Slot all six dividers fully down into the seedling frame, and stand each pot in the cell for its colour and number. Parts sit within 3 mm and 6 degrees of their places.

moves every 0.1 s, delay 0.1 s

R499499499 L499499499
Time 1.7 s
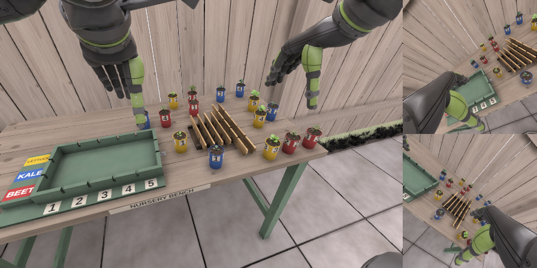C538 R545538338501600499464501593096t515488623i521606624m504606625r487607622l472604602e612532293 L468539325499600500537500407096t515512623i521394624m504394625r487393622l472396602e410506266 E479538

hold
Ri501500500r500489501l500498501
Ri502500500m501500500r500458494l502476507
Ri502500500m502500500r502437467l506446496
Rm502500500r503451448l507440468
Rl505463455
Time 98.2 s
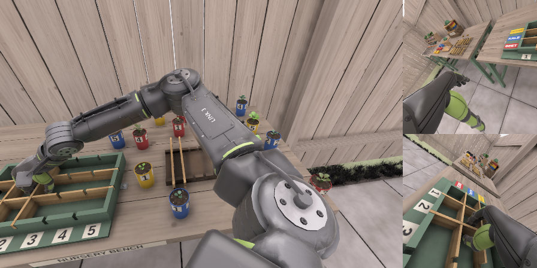C538 R388607326484599497401484504016t515531624i523563626m506563625r490540566l478539560e489542348 L364561214500600500590500456096t515512623i521394624m504394625r487393622l472396602e406540134 E441538

R502469500e503482498
R505462501500499499500m500499500
R519463505500498499500
R533470510500498499500
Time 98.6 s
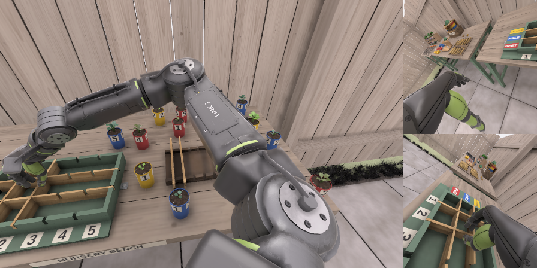C538 R388596326485599497401485504015t515532624i523562626m506562625r490540566l478539560e491536348 L364561214500600500590500456096t515512623i521394624m504394625r487393622l472396602e406540134 E441538

R545482514500497499500
R550493516501497499500
R552499516501497499500e551504510
R552500516500497499500
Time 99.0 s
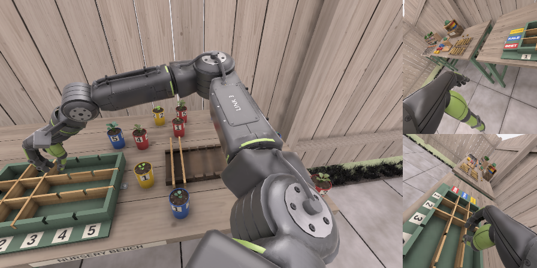C538 R403588331486599497401486500014t515532624i523562626m506562625r490540566l478539560e509534353 L364561214500600500590500456096t515512623i521394624m504394625r487393622l472396602e406540134 E441538

R552500516500497498500
R552500516501497498500
R552500516501497499500
R552500516500497499500
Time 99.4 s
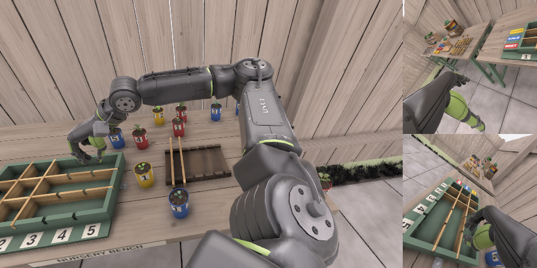C538 R428587338488599498401487496014t515532624i523562626m506562625r490540566l478539560e532539355 L364561214500600500590500456096t515512623i521394624m504394625r487393622l472396602e406540134 E441538

R552500516500497498500
R552500516501496498500
R552499516
R552500516501497498500
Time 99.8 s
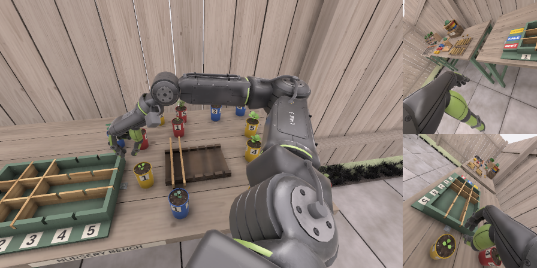C538 R450588345489599498401489491014t515532624i523562626m506562625r490540566l478539560e554549351 L364560214500600500590500456096t515512623i521394624m504394625r487393622l472396602e406540134 E441538

R552500516501497498500
R551501516500497498500e532525477
R545507515500497499500e528525477
R536514513e520522480
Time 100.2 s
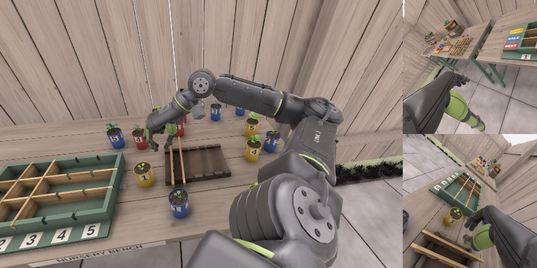C538 R472588351490600499401490486014t515532624i523562626m506562625r490540566l478539560e570560341 L364560214500600500590500456096t515512623i521394624m504394625r487393622l472396602e405540134 E441538

R522517508e513512486
R509516503
R502509501
R500503500
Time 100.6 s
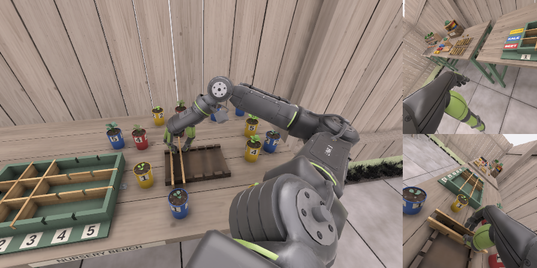C538 R483594355491600498402490485014t515532624i523562626m506562625r490540566l478539560e577566334 L364560214500600500590500456096t515512623i521394624m504394625r487393622l472396602e405540134 E441538

R500500500
hold
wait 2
R499499500
R498499500
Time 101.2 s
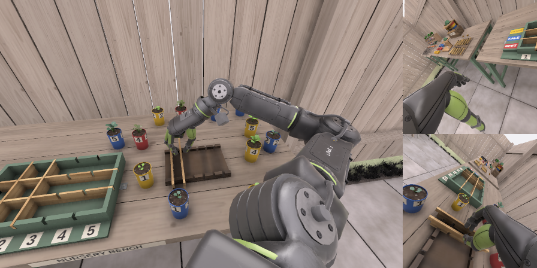C538 R483595355491600498402491485014t515532624i523562626m506562625r490540566l478539560e577566334 L364561214500600500590500456096t515512623i521394624m504394625r487393622l472396602e405540134 E441538

hold
hold
hold
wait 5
R500506501500499499500
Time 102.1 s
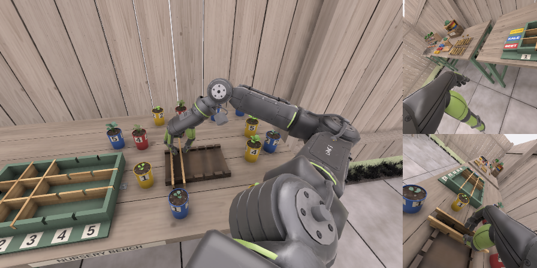C538 R483595355491600498402491485014t515532624i523562626m506562625r490540566l478539560e577566334 L364561214500600500590500456096t515512623i521394624m504394625r487393622l472396602e405540134 E441538

R501512502
R501513502
R500512501501499500500
R500510500
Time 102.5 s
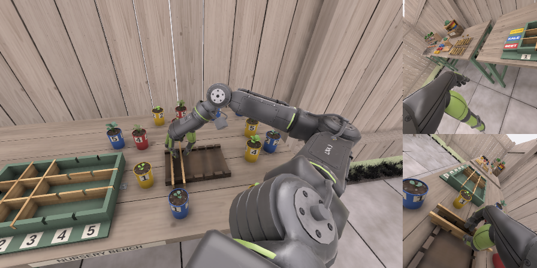C538 R483600356492600498402492484014t515532624i523562626m506562625r490540566l478539560e577566334 L364561214500600500590500456096t515512623i521394624m504394625r487393622l472396602e405540134 E441538

R500508500
R501506500
R502504500
R502504500
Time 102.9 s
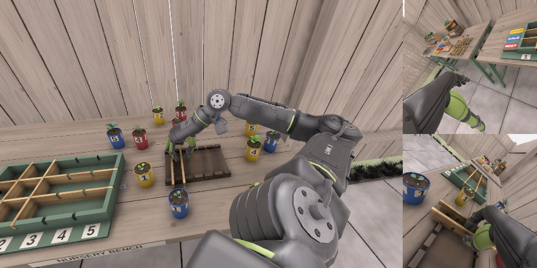C538 R483603356492600499402492483014t515532624i523562626m506561625r490540566l478539560e578566334 L364561214500600500590500456096t515512623i521394624m504394625r487393622l472396602e405540134 E441538

R501505500
R501505500
hold
hold
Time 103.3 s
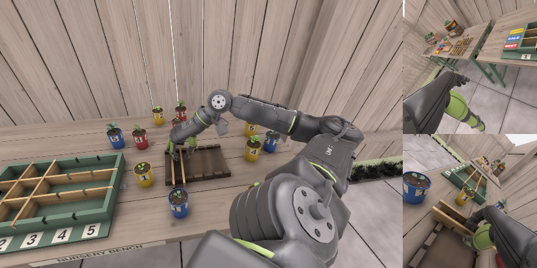C538 R484604356491600499402491483014t515532624i523562626m506561625r490540566l478539560e578566333 L364561214500600500590500456096t515512623i521394624m504394625r487393622l472396602e405540135 E441538

Rt501506500i498496500m498501500
Rt501510499i498494499m499501500
Rt501510499i498493498
Ri499492498
Rt501507498i499492497
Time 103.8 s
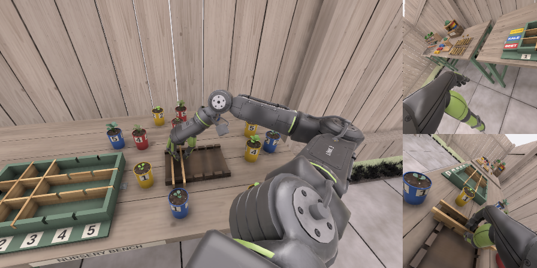C538 R484604356490600499402490483006t516539624i522558625m505562624r490540566l478539560e578566333 L364561214500600500590500456096t515512623i521394624m504394625r487393622l472396602e405540135 E441538

Rt501510497i499491497
Rt501513496
Rt501515495
Rt501515494
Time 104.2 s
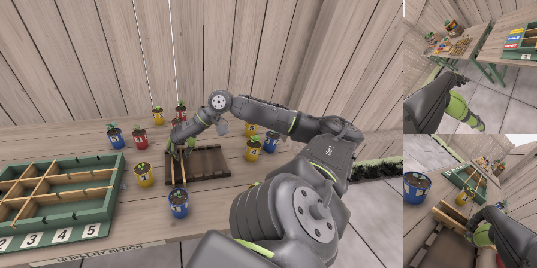C538 R484604356490600499402490483003t515541624i521557625m505562624r490540566l478539560e578566333 L364561214500600500590500456096t515512623i521394624m504394625r487393622l472396602e405540135 E441538

hold
hold
R501498501
R501491501
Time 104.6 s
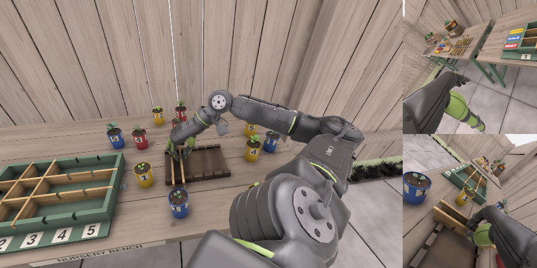C538 R484604356490600499402490483002t515543623i521559626m505562624r490540566l478539560e578566333 L364561214500600500590500456096t515512623i521394624m504394625r487393622l472396602e405540135 E441538

R500483501t499500499e497501503
R500476500e496501504
R499466499e495498506
R495458497t500506498
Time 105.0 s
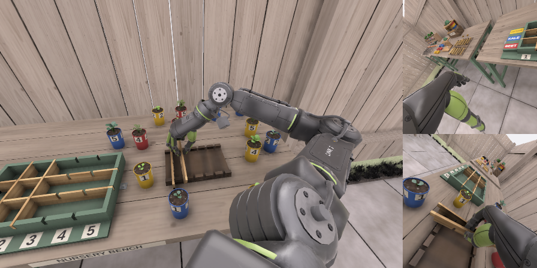C538 R484597356492600499402492483004t514540624i521556625m505562625r490540566l478539560e577566334 L364560214500600500590500456096t515512623i521394624m504394625r487393622l472396602e405540134 E441538

R481462492t502511497
R465472487500500499500t504513497
R454484484500501499500
R450494483
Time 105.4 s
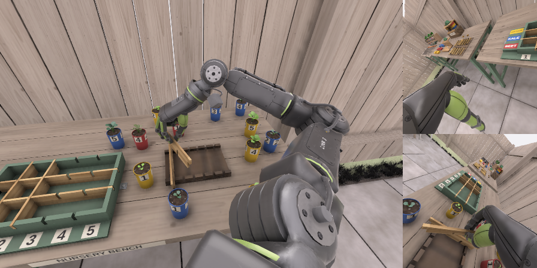C538 R476582353492600499402492483003t513541624i521555625m505563625r490540566l478539560e570560341 L364560214500600500590500456096t515512623i521394624m504394625r487393622l472396602e405540134 E441538

R449499483
R449500483500501500500
R449500482
R449500482e454475513
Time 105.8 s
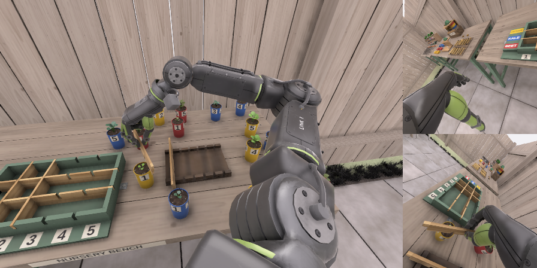C538 R454581346493600499401493484003t513542624i521556625m505564625r490540566l478539560e554548350 L364560214500600500590500456096t515512623i521394624m504394625r487393622l472396602e405540134 E441538

R449500483500501500500e452474509
R450499483
R450500483
R449499483
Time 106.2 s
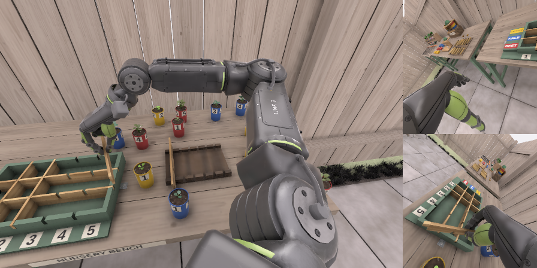C538 R435581340494600499401494485003t513542624i521556625m505564625r490540566l478539560e533538355 L364561214500600500590500456096t515512623i521394624m504394625r487393622l472396602e406540134 E441538

R450499483500501500500
R452502484e450489492
R461510487e459495492
R473517491e472501494
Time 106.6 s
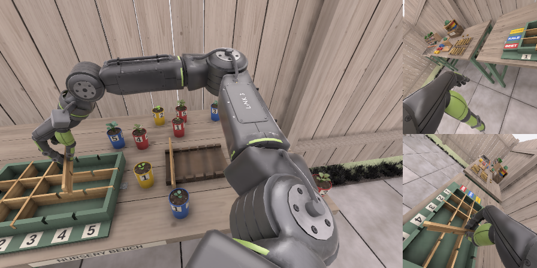C538 R413581332495600499401495486003t513542624i521556625m505564625r490540566l478539560e510532353 L364560214500600500590500456096t515512623i521394624m504394625r487393622l472396602e406540134 E441538

R486518496
R495515500
R500509501
R502502501
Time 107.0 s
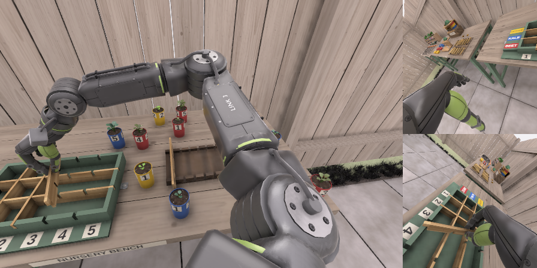C538 R402589329495600499401495486003t513542624i521556625m505564625r490540566l478539560e502534351 L364561214500600500590500456096t515512623i521394624m504394625r487393622l472396602e406540134 E441538

hold
hold
R501499500
hold
hold
R502499500
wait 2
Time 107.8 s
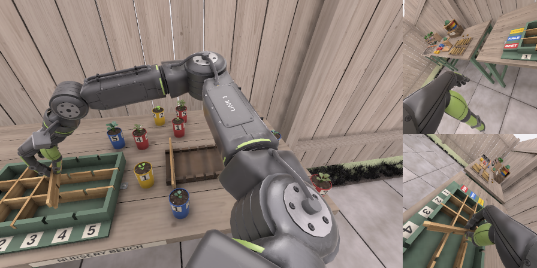C538 R402590329494600499401494486003t513542624i521556625m505564625r490540566l478539560e502534351 L364561214500600500590500456096t515512623i521394624m504394625r487393622l472396602e406540134 E441538

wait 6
R502498500500502500500
R502498500500505500500
R501498500500506500500
R501498499500505500500
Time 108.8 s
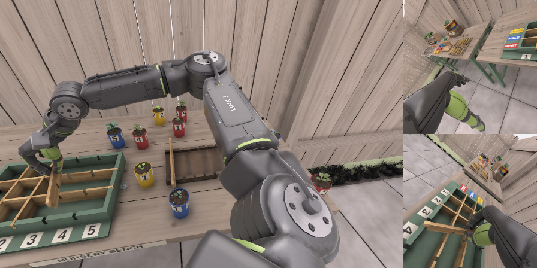C538 R403590329495600500401495490003t513542624i521556625m505564625r490540566l478539560e502533351 L364561214500600500590500456096t515512623i521394624m504394625r487393622l472396602e406540134 E441538

R502498500500506500500
R502498500500506500500
R502498499500506500500
R501498499500506500500
